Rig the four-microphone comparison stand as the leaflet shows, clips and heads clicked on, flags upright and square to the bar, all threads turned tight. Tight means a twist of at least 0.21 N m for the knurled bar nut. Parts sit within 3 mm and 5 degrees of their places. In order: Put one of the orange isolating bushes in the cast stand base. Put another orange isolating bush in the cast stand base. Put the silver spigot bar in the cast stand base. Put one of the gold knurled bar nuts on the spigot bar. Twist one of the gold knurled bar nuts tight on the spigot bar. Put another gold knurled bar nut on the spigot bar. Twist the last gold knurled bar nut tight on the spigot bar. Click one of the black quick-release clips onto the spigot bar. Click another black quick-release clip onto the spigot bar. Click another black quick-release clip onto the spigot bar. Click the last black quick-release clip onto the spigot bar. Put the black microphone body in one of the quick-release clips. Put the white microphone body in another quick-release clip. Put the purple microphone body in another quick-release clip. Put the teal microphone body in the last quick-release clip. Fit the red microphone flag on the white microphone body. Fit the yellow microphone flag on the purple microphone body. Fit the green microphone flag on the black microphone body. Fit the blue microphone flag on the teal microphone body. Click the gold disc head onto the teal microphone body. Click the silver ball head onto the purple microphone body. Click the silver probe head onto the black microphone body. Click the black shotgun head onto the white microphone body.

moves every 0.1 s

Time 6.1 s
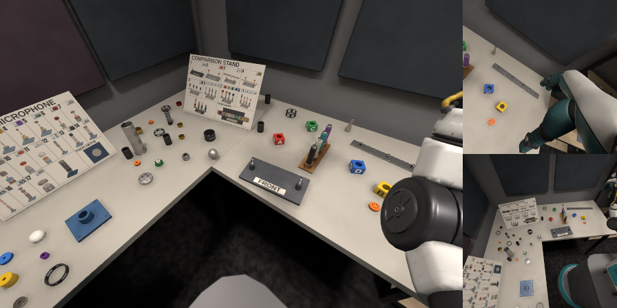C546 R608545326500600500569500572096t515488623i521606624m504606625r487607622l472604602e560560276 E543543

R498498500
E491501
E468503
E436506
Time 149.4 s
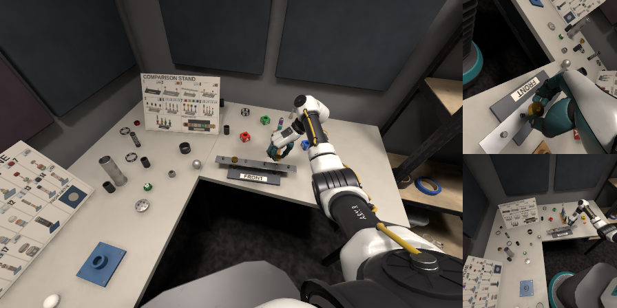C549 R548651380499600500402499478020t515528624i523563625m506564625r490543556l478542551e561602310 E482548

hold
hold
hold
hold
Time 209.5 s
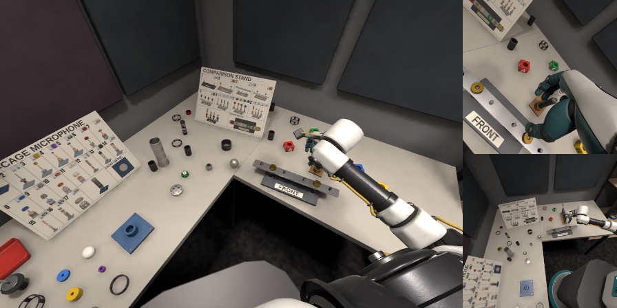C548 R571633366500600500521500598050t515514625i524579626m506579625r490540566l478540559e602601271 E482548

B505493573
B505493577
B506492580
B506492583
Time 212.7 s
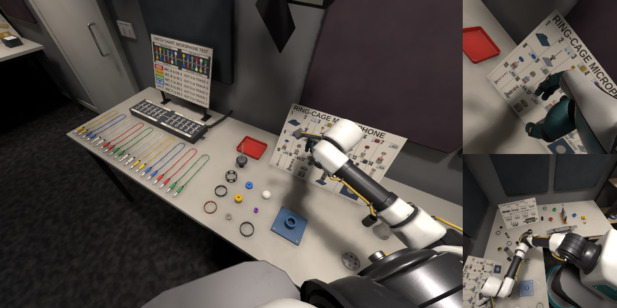C549 R571633366500600500521500598050t515514625i524579626m506579625r490540566l478540559e602601271 E482548

hold
hold
hold
hold
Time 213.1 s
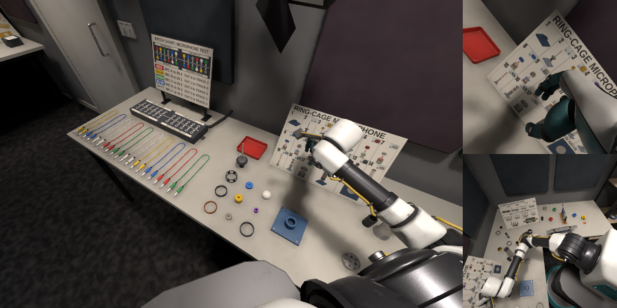C549 R571633366500600500521500598050t515514625i524579626m506579625r490540566l478540559e602601271 E482548

R504504498496496497500
R510510495493491493500
R515514493491488491500
R515514492490487491500
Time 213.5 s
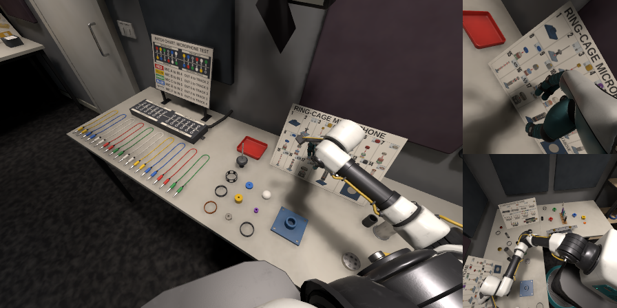C549 R576638364509599491510508599050t515514625i524579626m506579625r490540566l478540559e603600271 E482548

R515513492490488491500
R515512492490487492500
R515512492490487492500
R516510492490487493500
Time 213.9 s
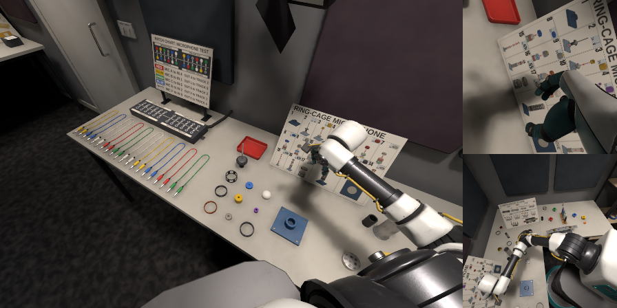C549 R583643360522596481495521598050t515514625i524579626m506579625r490540566l478540559e604598271 E482548

R515510491490487493500
R516509491491486494500
R515509491491486495500
R515508491491486495500
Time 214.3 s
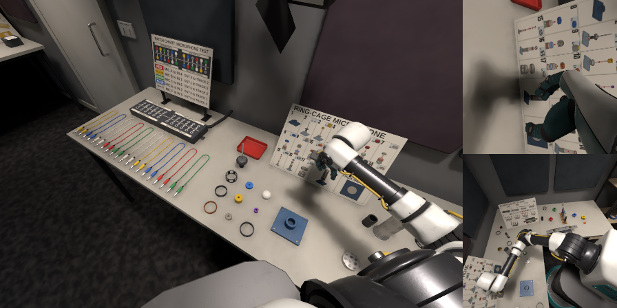C549 R589647357533591474479534592050t515514625i524579626m506579625r490540566l478540559e605596271 E482548

R515508491490487495500
R515507491490486496500
R515507491491486497500
R515506492491486497500
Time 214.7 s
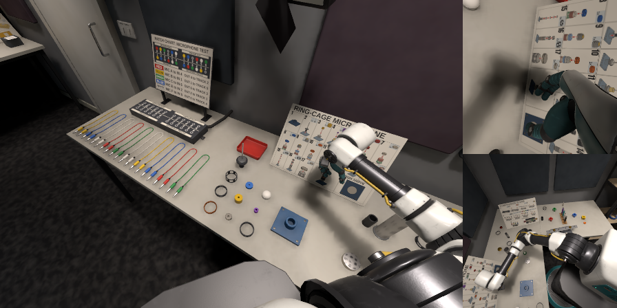C549 R596650353542585470465546581050t515514625i524579626m506579625r490540566l478540559e606595272 E482548

R514506491491486497500
R513505492491486498500
R514505491492486498500
R514505491492487499500
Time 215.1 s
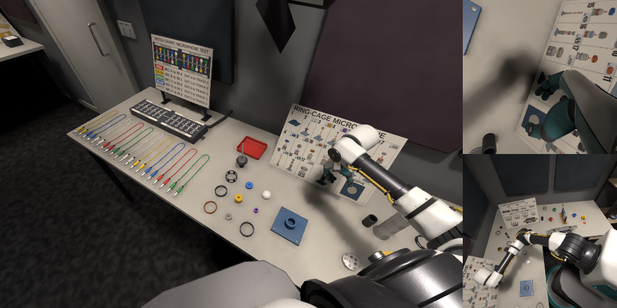C549 R602652350550580469452556568050t515514625i524579626m506579625r490540566l478540559e606594272 E482548

R514504491492487499500
R513503492492486500500
R512503492493486500500
R512503492493486501500
